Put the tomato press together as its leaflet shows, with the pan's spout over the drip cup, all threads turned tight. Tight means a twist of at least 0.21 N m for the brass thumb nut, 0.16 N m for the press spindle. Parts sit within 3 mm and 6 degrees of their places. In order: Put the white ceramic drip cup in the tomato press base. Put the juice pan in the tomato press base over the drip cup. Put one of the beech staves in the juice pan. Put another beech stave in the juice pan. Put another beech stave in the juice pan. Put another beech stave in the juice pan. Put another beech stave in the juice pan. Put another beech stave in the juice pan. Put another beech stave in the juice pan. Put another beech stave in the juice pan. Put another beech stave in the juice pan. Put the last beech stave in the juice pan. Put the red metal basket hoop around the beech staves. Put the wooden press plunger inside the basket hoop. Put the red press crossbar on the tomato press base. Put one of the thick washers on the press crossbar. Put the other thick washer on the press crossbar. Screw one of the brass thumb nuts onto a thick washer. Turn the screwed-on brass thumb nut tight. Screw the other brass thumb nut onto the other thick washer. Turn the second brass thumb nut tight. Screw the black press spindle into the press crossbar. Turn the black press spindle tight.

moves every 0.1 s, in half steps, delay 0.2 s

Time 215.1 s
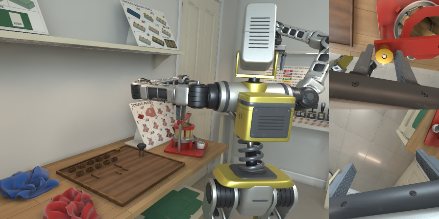C511 R642508577500600500400500492110e682479523 L523582576500600501557499582027e470537527

hold
L499500498498506501500
L499500498498534501500
L499500498498566501500
L499500498498594501500
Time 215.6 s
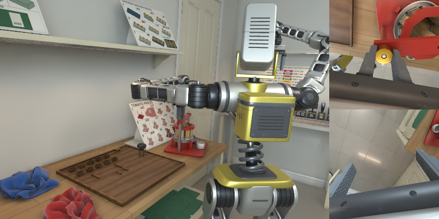C511 R642508577500600500400500492110e682479523 L523582576500600501566499575027e470538527

L499500498498610501500
L499500498498614501500e501494502
L498500497498616501500
L496500498501618502500
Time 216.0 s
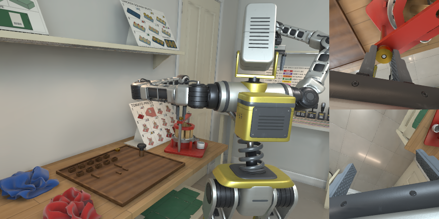C511 R642508577500600500400500492110e682479523 L523582576501600501598499518027e470538527

L496500498501616502500
L496500498501616502500
L496500498501616502500
L495500499501616502500
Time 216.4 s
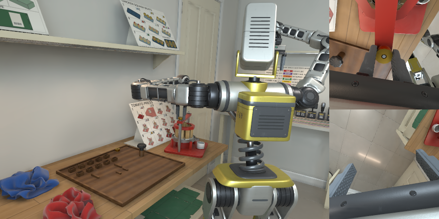C511 R642508577500600500400500492110e683479523 L523582576501600500577500436027e470538527

L495500499501616502500e500496500
L495500499501616502500
L495500499501616502500
L496500500501616502500
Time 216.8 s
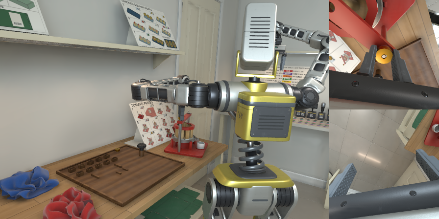C511 R642508577500600500400500492110e682479523 L523582575501600500499500400027e470538527

L494500501503618501500
L494500501503618501500e499494498
L494500501503616501500
L497500502503616501500
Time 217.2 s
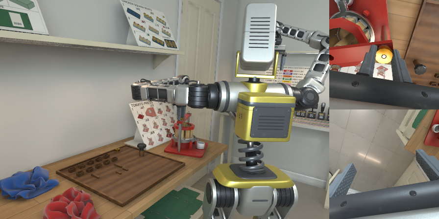C511 R642508577500600500400500492110e682480523 L523583575500600499415500447027e470538527

L497500502503616501500
L497500502503616501500
L497500502501608502500
L497500502500566500500
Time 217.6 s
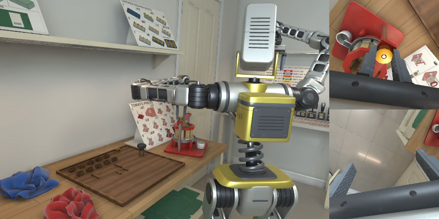C511 R642508577500600500400500492110e682480523 L523583575500600500405500531027e470538527

L498500501500522500500
hold
hold
L498500501500500500512
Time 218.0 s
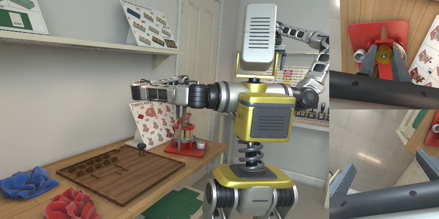C511 R642508577500600500400500492110e682480523 L523583575500600500418500558027e470539527

hold
hold
hold
L500500500500480500500
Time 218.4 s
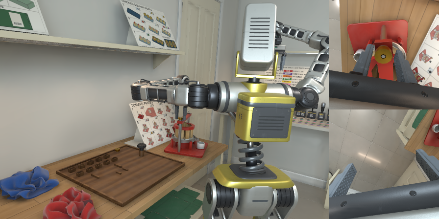C511 R642508577500600500400500492110e682480523 L522583575500600500419500558039e470539527

L500500500500448500500
L500500500500420500500e500496500
L500500500500398500500
L500500500500388500500
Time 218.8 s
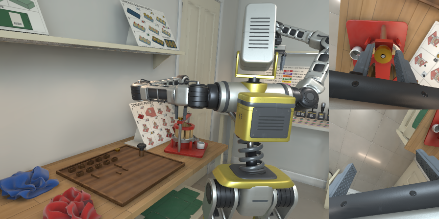C511 R642508577500600500400500492110e682479523 L522583575500600500406500534039e470538527

L500500500500386500500
L501500502500384500500e501496502
L500500500500384500500
L500500500500384500500
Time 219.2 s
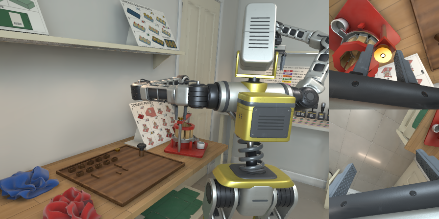C511 R642508577500600500400500492110e682479523 L522583576500600500418500443039e470538527

L500500500500384500500
L500500500502384499500
L500500500502384499500e499494498
L500500500500384500500
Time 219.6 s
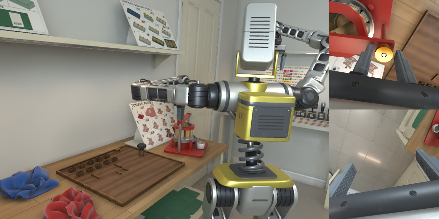C511 R642508577500600500400500492110e682479523 L522583576500600500492500400039e470538527

L500500500500386500500
L500500500499386498500
L500500500499384498500
Re500502500 L500500500500384500500e500494500
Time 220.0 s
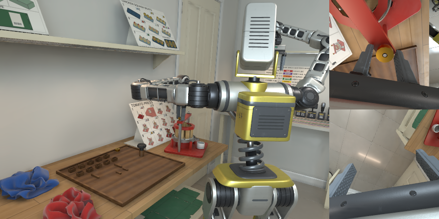C511 R642508577500600500400500492110e683479523 L522583576500600500571500430039e470538527

L500500500500384500500
L500498500500384500500
L500500500500384500500
L500500500500384500500
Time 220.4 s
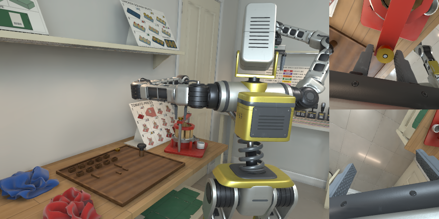C511 R642508577500600500400500492110e682479523 L522583576500600500600500500039e470537527

L500500500500386500500
L500500500500412500500
L500500500500458500500
L502500499500488500478
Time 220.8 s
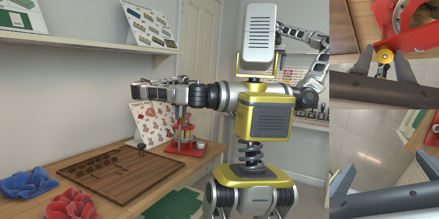C511 R642508577500600500400500492110e682479523 L522583576500600500562500579039e470538527

hold
hold
L499500498
L499500498498520501500e501494502
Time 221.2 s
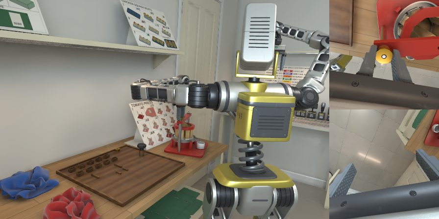C511 R642508577500600500400500492110e682479523 L523583576500600501557499582027e470538527

L499500498498550501500
L499500498500576500500
L499500498500596500500
L499500498500606500500
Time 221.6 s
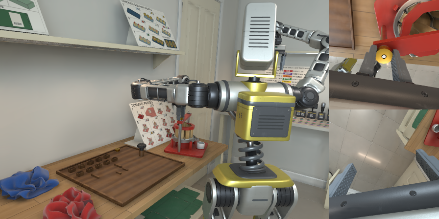C511 R642508577500600500400500492110e683479523 L523583576500600501576499565027e470538527

L499500498501608502500
L498500497501608502500
L496500498501610502500e500494500
L496500498499610503500
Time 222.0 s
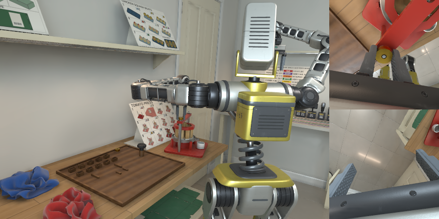C511 R642508577500600500400500492110e683479523 L523583576501600501598500482027e470538527

L496500498499608503500
L496500498501608502500
L495500499501610502500
L495500499501610502500
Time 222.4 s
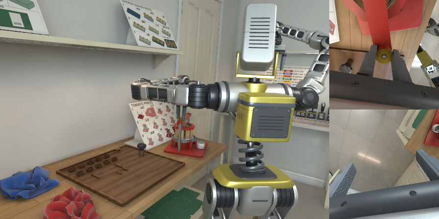C511 R642508577500600500400500492110e682480523 L523583576501600500562500422027e470538527

L495500499501608502500
L495500499501608502500e500492500
L496500500501610502500
L494500501501610502500
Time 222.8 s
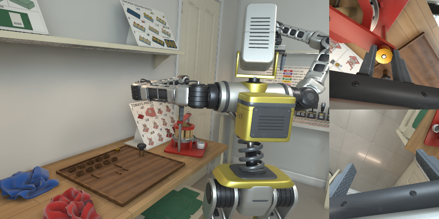C511 R642508577500600500400500492110e682480523 L523583575501600500474500403027e470538527

L494500501503608501500
L494500501503596501500
L495500503503574501500
L497500502503560501500
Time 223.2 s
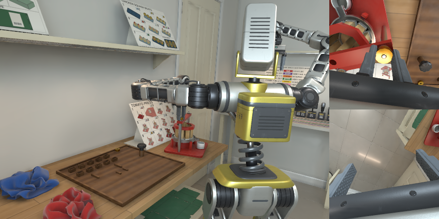C511 R642508577500600500400500492110e682480523 L523583575500600500418500443027e470538527

L497500502503558501500
L497500502501558502500
L497500502500558500500
L497500502500546500500
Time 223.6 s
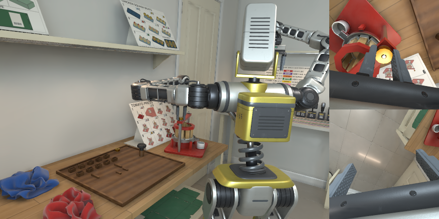C511 R642508577500600500400500492110e682480523 L523583575500600500401500486027e470538527

hold
L497500499501510502500
hold
hold
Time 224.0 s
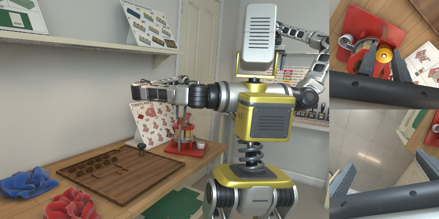C511 R642508577500600500400500492110e682480523 L523583576500600500400500510028e470539527

L497500499500504500511
hold
hold
hold
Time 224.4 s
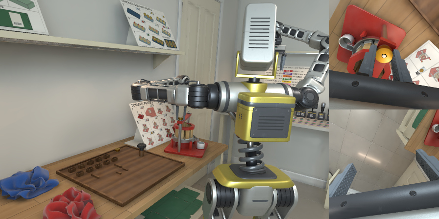C511 R642508577500600500400500492110e682480523 L523583575500600500401500511039e470539527

hold
hold
L500490500
L500468500
L488454500500494500500e497476499
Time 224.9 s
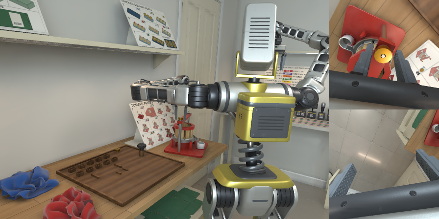C511 R642508577500600500400500492110e682480523 L523583575500600500401500512039e470538527

L469454500500486500500
L440474497500478500511
L413504494500468500500
L394532494498460501500
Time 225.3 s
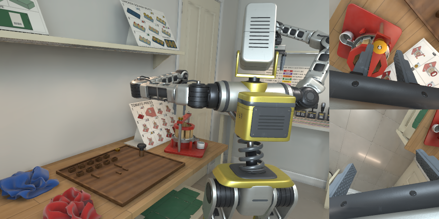C511 R642508577500600500400500492110e683479523 L518574575500600501400500505039e468535523

L386550494498456501500
L385556495500456500500
L386558494501456502500
L386558494501456502500
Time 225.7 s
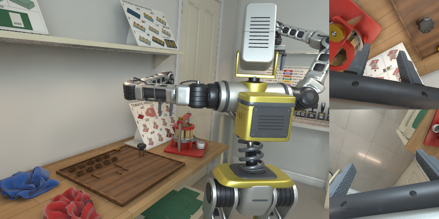C511 R642508577500600500400500492110e683479523 L494581574500600500403500474050e461537509

L386560494500456500500
L386560494500456500500
L386560494501456502500
L387562495501458502500
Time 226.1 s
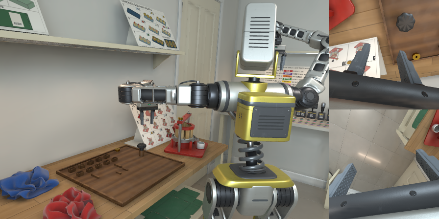C511 R642508577500600500400500492110e683479523 L469595573501600500418500443050e459539501

L389566494501458502500
L402568496501462502500
L419570497501470502500
L445562498500478500500e510516532
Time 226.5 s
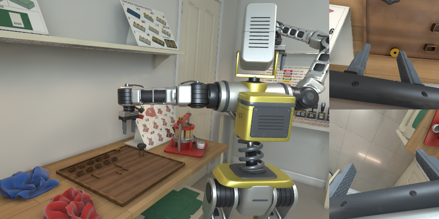C511 R642508577500600500400500492110e683479523 L442610572500600500443500418050e460543503

L472548500500488500500
L489528504
L497512502501500502500
hold
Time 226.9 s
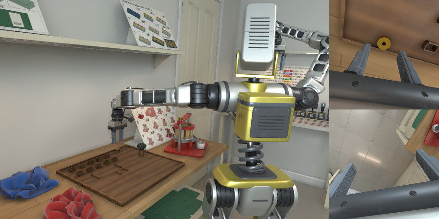C511 R642508577500600500400500492110e682480523 L434621571500600499452500412050e462546508

L502500499
hold
hold
L503514501500500500490
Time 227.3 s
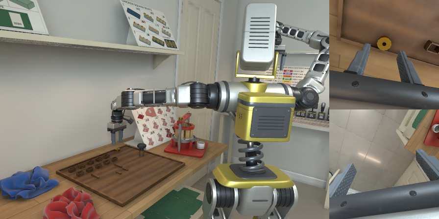C511 R642508577500600500400500492110e682480523 L434621572500600500452500412050e462546508

L503526501
L503534501
L502534499
L500530500
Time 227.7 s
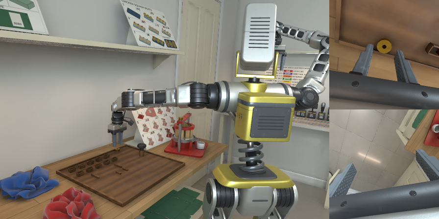C511 R642508577500600500400500492110e682480523 L434625572500600500452500412040e462548509

L500522500
L500512500
L500504500
L500502500
